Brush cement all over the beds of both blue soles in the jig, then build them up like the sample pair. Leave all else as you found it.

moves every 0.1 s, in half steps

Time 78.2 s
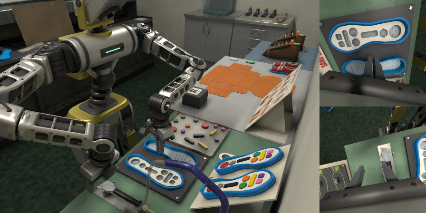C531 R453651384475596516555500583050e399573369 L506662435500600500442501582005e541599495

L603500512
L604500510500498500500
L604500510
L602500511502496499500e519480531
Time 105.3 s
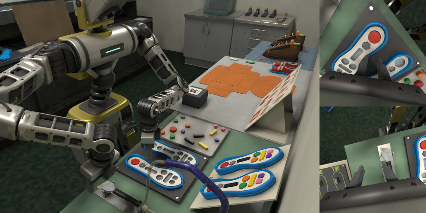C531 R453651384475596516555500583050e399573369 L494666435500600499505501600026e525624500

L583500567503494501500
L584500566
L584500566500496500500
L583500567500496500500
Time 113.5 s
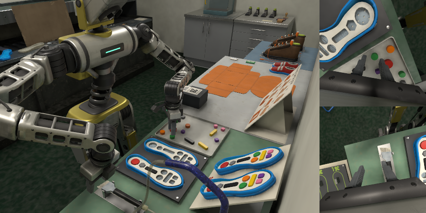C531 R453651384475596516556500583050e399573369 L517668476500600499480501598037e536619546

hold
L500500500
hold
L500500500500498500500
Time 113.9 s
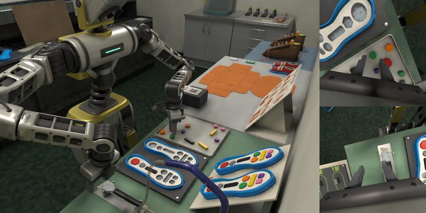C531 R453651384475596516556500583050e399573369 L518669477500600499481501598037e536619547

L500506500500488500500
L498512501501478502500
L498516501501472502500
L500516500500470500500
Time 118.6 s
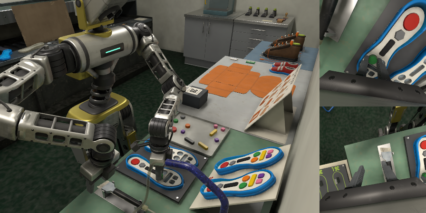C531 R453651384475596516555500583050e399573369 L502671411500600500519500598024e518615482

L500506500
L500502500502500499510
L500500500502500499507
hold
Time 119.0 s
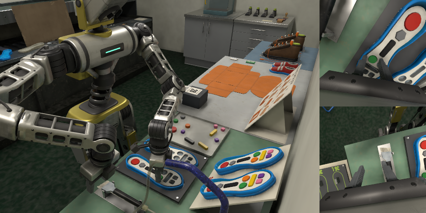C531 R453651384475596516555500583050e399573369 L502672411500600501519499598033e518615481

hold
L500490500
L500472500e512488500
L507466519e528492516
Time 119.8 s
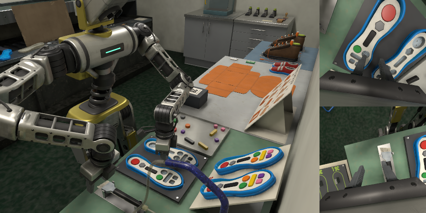C531 R453651384475596516555500583050e399573369 L508666426500600500519500598037e529617495

L541500599
L541500599e541500599
L539502600e538494601
L539500600
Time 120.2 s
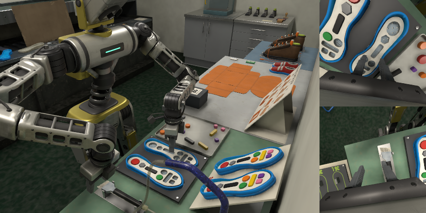C531 R453651384475596516556500583050e399573369 L517666447500600500519500598037e538618516

L539500600
L540500597
L540502597
L541500599500500500500
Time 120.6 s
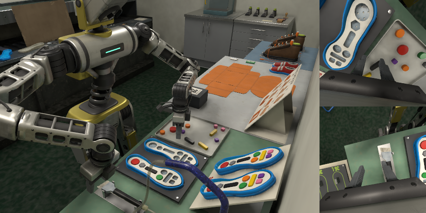C531 R453651384475596516556500583050e399573369 L525666469500600500519500598037e542614539

L541500599
L538500598
L540502597e491436597
L536508586
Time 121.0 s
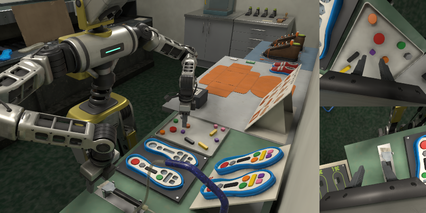C531 R453651384475596516556500583050e399573369 L534666490500600500519500598037e541603561

L528516565
L514516538
L507508515
L502502503
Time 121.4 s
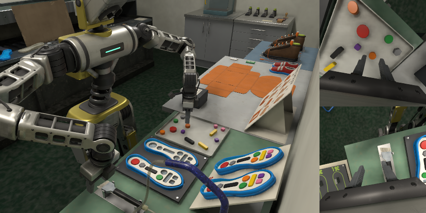C531 R453651384475596516556500583050e399573369 L538668499500600500519500598037e539597570

hold
hold
L501514497
L501528497
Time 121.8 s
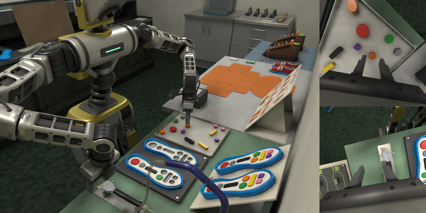C531 R453651384475596516555500583050e399573369 L538670499500600500519500598037e538598569

L502530499
L501524502
L500520500
L500518500
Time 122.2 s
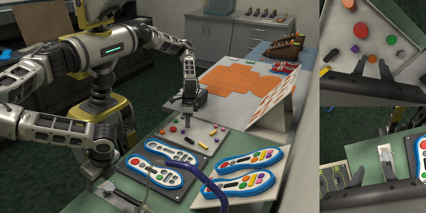C531 R453651384475596516555500583050e399573369 L538676499500600500519500598037e538600568

hold
hold
hold
L500500500500500500483
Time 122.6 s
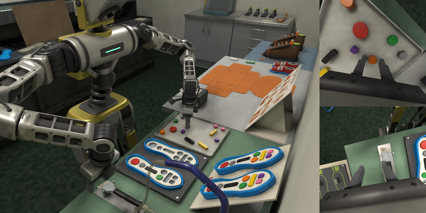C531 R453651384475596516555500583050e399573369 L538676499500600500519500598037e538601568

hold
hold
hold
L500488500500500500493
L500466500500500500504
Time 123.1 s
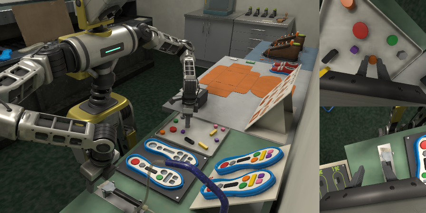C531 R453651384475596516555500583050e399573369 L538676499500600500519500598024e538600568

L493452481
L482454450
L469468421
L463484403
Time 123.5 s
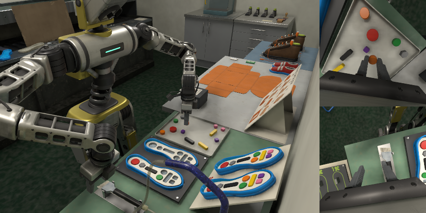C531 R453651384475596516555500583050e399573369 L534667490500600500519500598024e540604561

L461496397e515554393
L460500395e507546388
L460500395e497540387
L458500395e490532387
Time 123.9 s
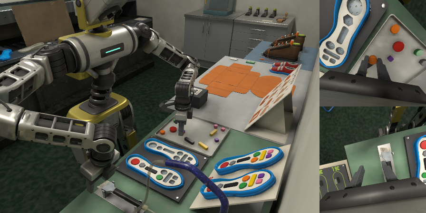C531 R453650384475596516555500583050e399573369 L526666467500600501519499598024e542614538

L460502395
L460502395
L459500394
L459498397
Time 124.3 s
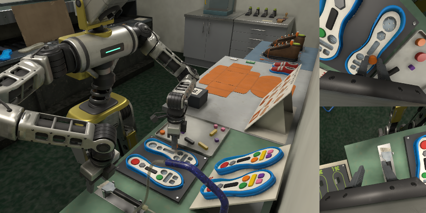C531 R453651384475596516555500583050e399573369 L517666445500600501519499598024e537619514

L459500397
L460502395
L463506408e457484414
L473510428e465484435
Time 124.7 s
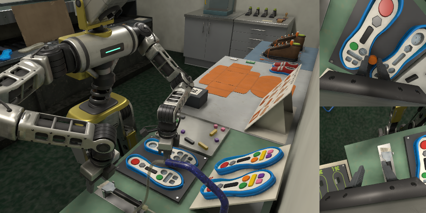C531 R453651384475596516555500583050e399573369 L508667424500600501519499598024e528617493

L482510455
L493506481
hold
hold
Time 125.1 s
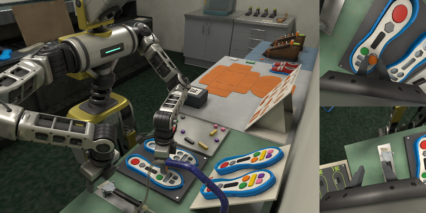C531 R453651384475596516555500583050e399573369 L506668418500600500519500598024e524616487

hold
L501508502
L499516503
L499520503
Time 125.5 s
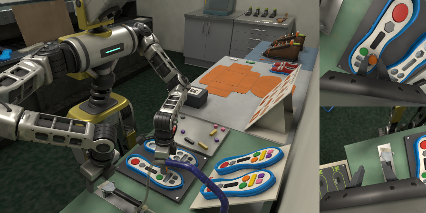C531 R453651384475596516555500583050e399573369 L506670418500600500519500598024e524616488

L500516500
hold
L500504500500500500510
L500502500500500500507
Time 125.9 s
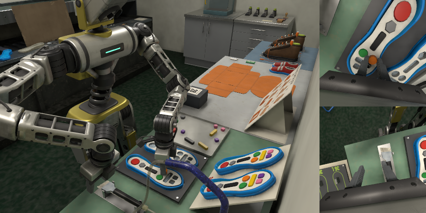C531 R453651384475596516555500583050e399573369 L506672418500600500519500598029e523617488

L500500500
hold
L500496500
L500480500
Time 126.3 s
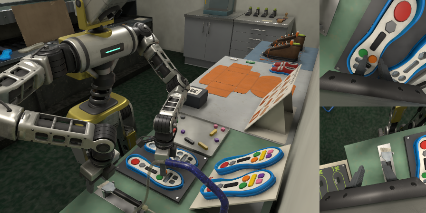C531 R453651384475596516555500583050e399573369 L506672418500600500519500598031e523617488

L505466504
L525470527498504501500
L551482553500506500533
L563494569500514500500
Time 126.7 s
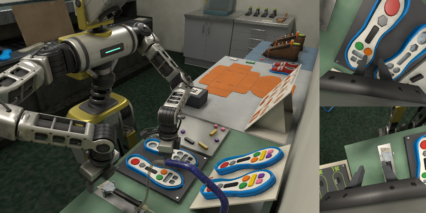C531 R453651384475596516555500583050e399573369 L511666424500600500521500598045e529616494

L565498573500522500500e552492574
L569500575501524502500
L573500578501522502500
L573500578500520500500
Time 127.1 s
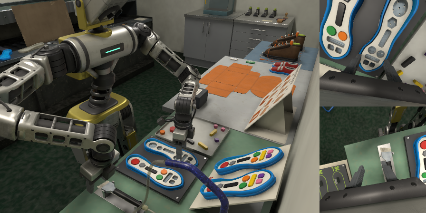C531 R453651384475596516556500583050e399573369 L526666440499600500537501593064e539615511

L573500578502520499500
L573500578502518499500
L573502578500518500500
L572502580500520500500e518470580
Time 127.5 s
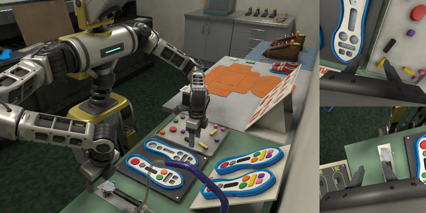C531 R453651384475596516556500583050e399573369 L542666456500600500550500587064e545611529

L571500579500520500500e515466575
L571498574500520500500
L567500572502520499500
L562504568502520499500
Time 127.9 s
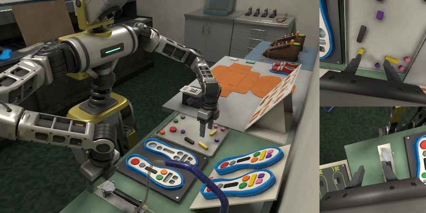C531 R453651384475596516555500583050e399573369 L557666473500600500562500578064e547604544

L555506560500518500500
L546512549500510500500
L534516538
L520512521
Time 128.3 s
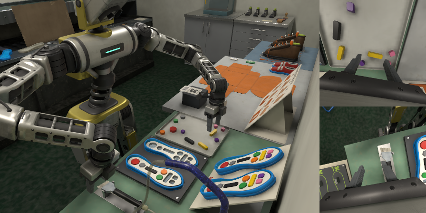C531 R453651384475596516555500583050e399573369 L567668483500600500568500573064e546601552

hold
hold
hold
L499518498500502500500
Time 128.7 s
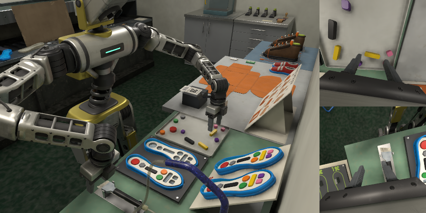C531 R453651384475596516555500583050e399573369 L568669484500600500568500573064e546601552

L498536497
L499538498
L500528500502500499500
L498516501
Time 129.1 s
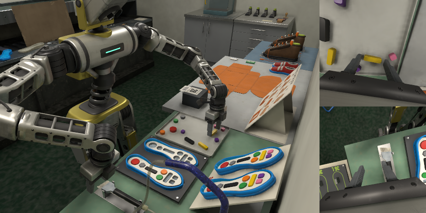C531 R453651384475596516555500583050e399573369 L567676484500600500569500572064e545604551

hold
hold
L500500500500500500483
hold
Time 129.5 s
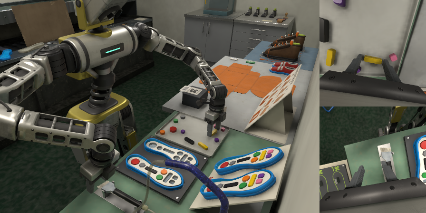C531 R453651384475596516555500583050e399573369 L567676484500600501569499572051e545604550

hold
hold
L502496499
L502478499500500500494
L497458495
